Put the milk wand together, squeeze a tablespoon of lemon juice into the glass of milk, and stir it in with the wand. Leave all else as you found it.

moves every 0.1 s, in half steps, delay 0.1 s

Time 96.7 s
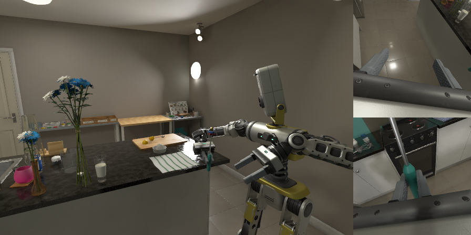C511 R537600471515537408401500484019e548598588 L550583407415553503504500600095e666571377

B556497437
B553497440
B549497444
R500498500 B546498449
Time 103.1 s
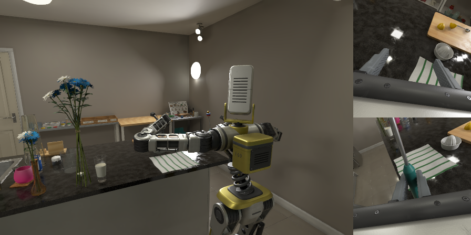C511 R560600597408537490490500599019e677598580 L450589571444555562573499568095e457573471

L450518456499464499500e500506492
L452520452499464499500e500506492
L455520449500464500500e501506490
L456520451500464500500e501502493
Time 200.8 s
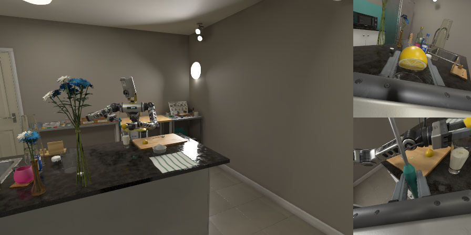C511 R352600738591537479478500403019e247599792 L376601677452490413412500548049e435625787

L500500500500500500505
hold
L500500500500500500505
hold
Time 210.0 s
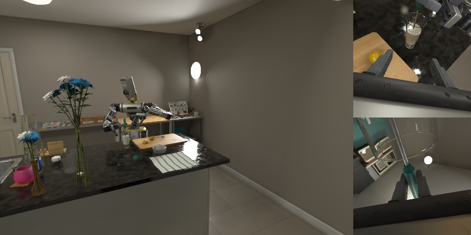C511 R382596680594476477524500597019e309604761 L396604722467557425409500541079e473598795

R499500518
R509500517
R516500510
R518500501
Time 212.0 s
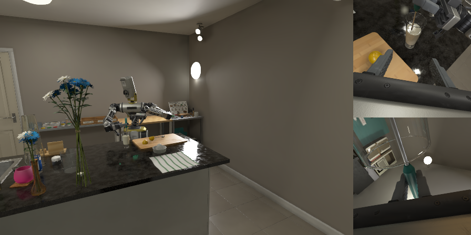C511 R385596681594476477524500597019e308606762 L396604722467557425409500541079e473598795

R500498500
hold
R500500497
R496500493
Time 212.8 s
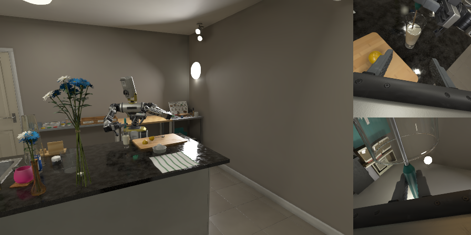C511 R382596679594476477524500597019e309603761 L396604722467557425409500541079e473598795

R489500514
R499500518
R509500517
R516500510
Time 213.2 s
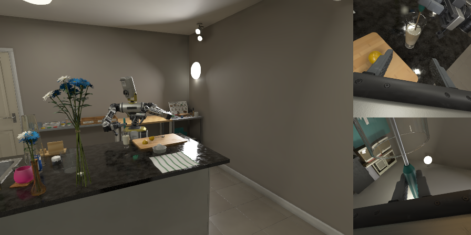C511 R381596682594476477524500597019e304607762 L396604722467557425409500541079e473598795

R518500501
R516500493
R511500486
R501498482
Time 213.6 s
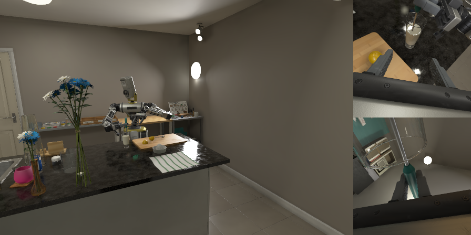C511 R385596681594476477524500597019e308606762 L396604722467557425409500541079e473598795

R493498484
R486500492
R482500499
R483500506
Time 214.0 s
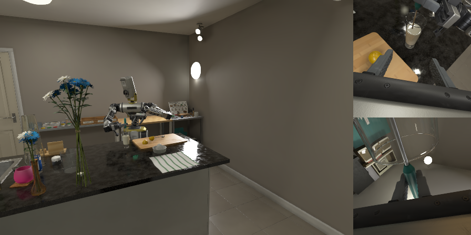C511 R383596679594476477524500597019e310603761 L396604722467557425409500541079e473598795

R489500514
R499500518
R509500517
R516500510
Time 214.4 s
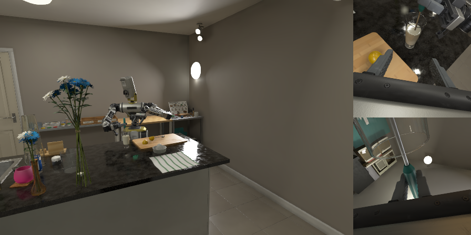C511 R381596682594476477524500597019e304607762 L396604722467557425409500541079e473598795

R518500501
R516500493
R510498484
R501498482
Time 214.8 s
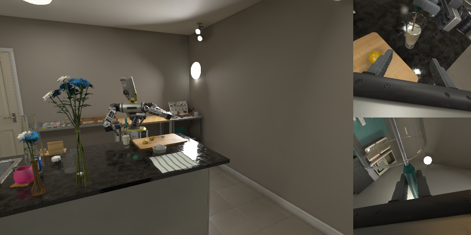C511 R384596682594476477524500597019e306607762 L396604722467557425409500541079e473598795

R493500484
R486500492
R482498499
R484500507
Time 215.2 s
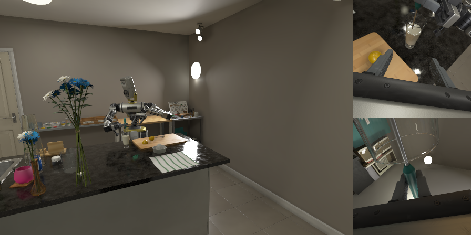C511 R383596679594476477524500597019e310603761 L396604722467557425409500541079e473598795

R489502514
R499500518
R509500517
R516500510
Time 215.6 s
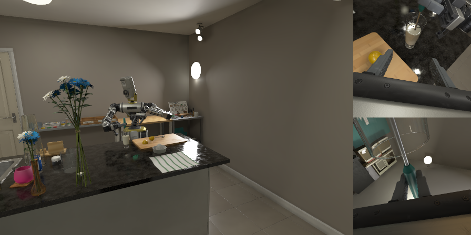C511 R381596682594476477524500597019e304607762 L396604722467557425409500541079e473598795

R517500503
R511500491
R503500486
R499498490
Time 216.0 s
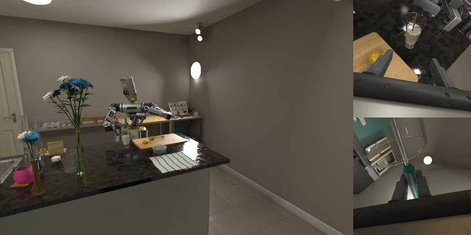C511 R384596682594476477524500597019e306607762 L396604722467557425409500541079e473598795

hold
hold
hold
R497488500 L500500500500500500516
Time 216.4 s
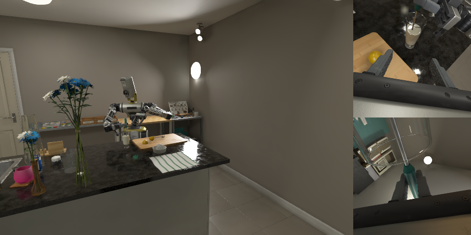C511 R384596681594476477524500597019e308606762 L396604722467557425409500541079e473598795

R493474501
R494454500
R497438500
R500430500
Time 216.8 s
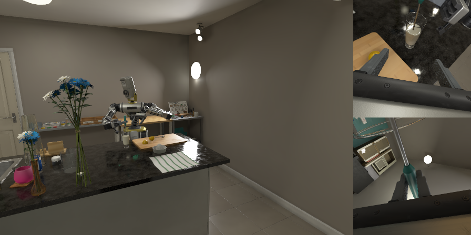C511 R383586681594476477524500597019e304603761 L396604722467557425409500541095e473598795

R500430500
R500430500
R500432500
R500438503
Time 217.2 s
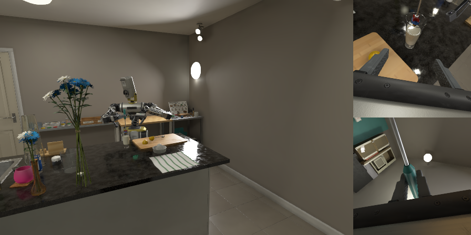C511 R383573681594476477524500597019e302598759 L396604722467557425409500541095e473598795

R496446507
R486464523
R476482544
R469496557
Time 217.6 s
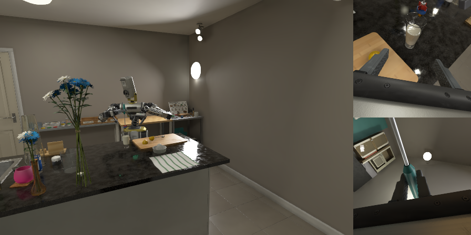C511 R380563686594476477524500597019e294596759 L396604722467557425409500541095e473598795

R468502561e436534527
R471510561494498506500
R471520561490498513500
R472536560486498520500
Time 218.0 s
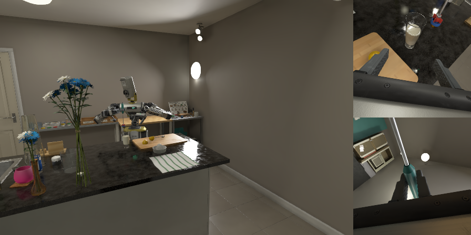C511 R373565699595480478524504597019e279601766 L396604722467557425409500541095e473597795

R472548560482496527500
R472552557482496530500
R472552557480496531500
R472552557479496530500
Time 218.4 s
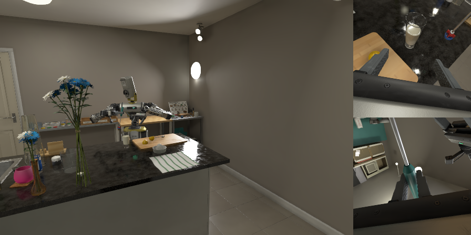C511 R366576712598498481519523596019e265599773 L396604722467557425409500541095e473598795

R472552557479498530500
R471552555482498530500
R469552557482496530500
R469552557480496531500
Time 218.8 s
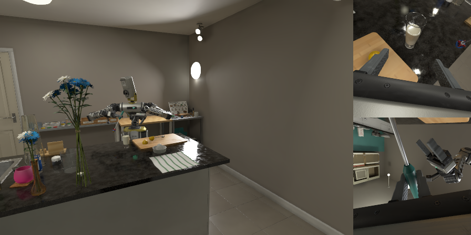C511 R361586723597514482512538592019e256596779 L396604722467557425409500541095e473597795

R471552555480498531500
R469550554482498530500
R471548550476494530500
R482530530452484526500
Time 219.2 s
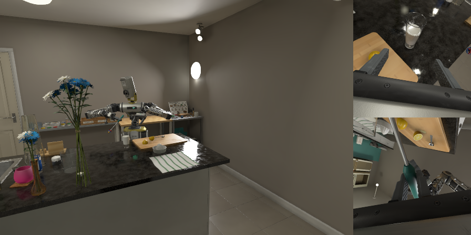C511 R353599736591535479497556583019e245590790 L396604722467557425409500541095e473597795

R494510511428472522500
R500502500418466520500
R501500499418466520500 L499500499
R500498500417466522500 L496502493
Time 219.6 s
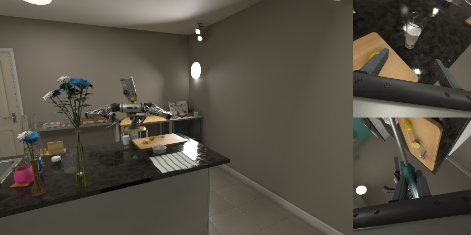C511 R352601738591537479471589535019e245592791 L396604722467557425409500541095e473598795

R500498500415466520500 L493504484
R500500500415466520500 L489504475
R500500500415466520500 L486504469
R500500500417464522500 L484506465
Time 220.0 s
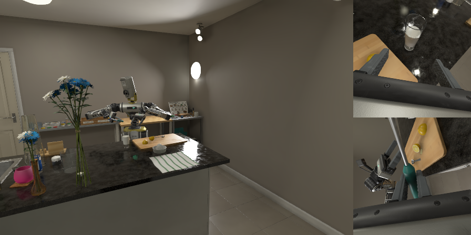C511 R352600738590537479457584466019e246595792 L394605717467558425409500541095e470598792

R500500500417464522500 L484506465
R500500500417466519500 L484504468
R500498500417466519500 L486504469
R500498500415464520500 L489504475
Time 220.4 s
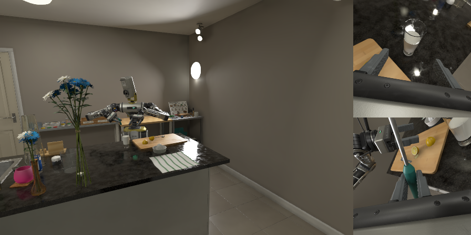C511 R352600738590537479462546419019e246597792 L391606710467558425409500541095e466599788

R500500500421466520500 L493504482
R500500500452480512500
R500500500483494503500 L499500499
hold
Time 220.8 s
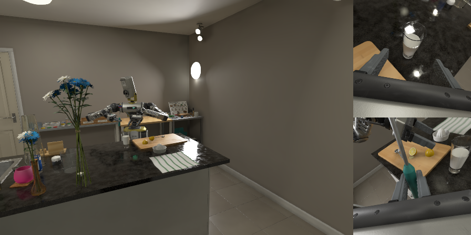C511 R352600738590537479477500403019e247600792 L389606707467558425409500541095e463599786

hold
hold
hold
L490504479
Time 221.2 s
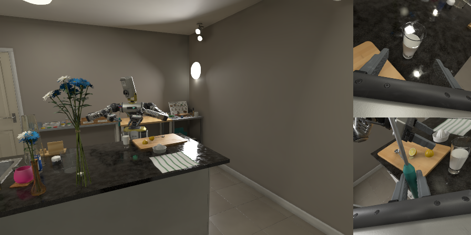C511 R352600738591537479477500403019e247600792 L389606707467557425409500541095e463599786

L481510456
L471520441
L470532437
L476544451
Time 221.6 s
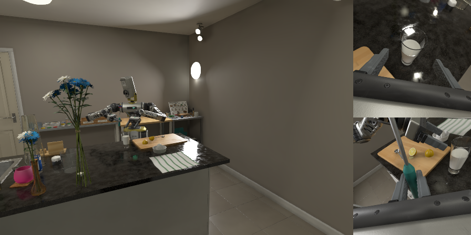C511 R352600738590537479477500403019e247599792 L384611695467558425409500541095e455601780

L484552465
L489550472
L487542473
L486526472e477500489
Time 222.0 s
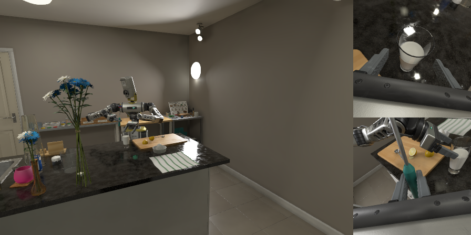C511 R352600738590537479477500403019e247599792 L381620688467558425409500541095e450604779

L486514469
L484506468
L486506469
L489502475
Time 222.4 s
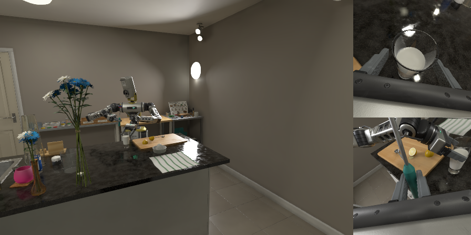C511 R352600738590537479477500403019e247599792 L378624680467558425409500541095e443603775

L493502484
L496502493
hold
hold
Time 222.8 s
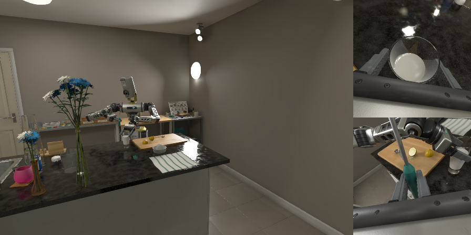C511 R352600738590537479477500403019e247599792 L377624678467558425409500541095e440602774

L500498500500500500460
L500500500500500500460
L500500500500500500460
L500500500500500500490
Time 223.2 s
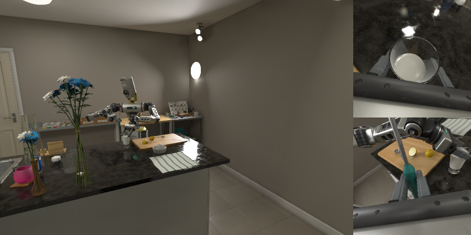C511 R352600738590537479477500403019e247599792 L377624678467557425409500541073e440602774

L500500500500500500490
L500500500500500500490
hold
hold
